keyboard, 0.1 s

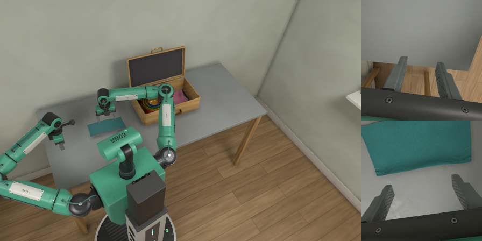R -339 1363 1174, 0 100 1, 91 0 42, 90. L -541 1312 915, 1 100 1, 42 0 -91, 44. Base. Camera 2293, 8 75 66, 99 -11 0

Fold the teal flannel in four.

R> f1
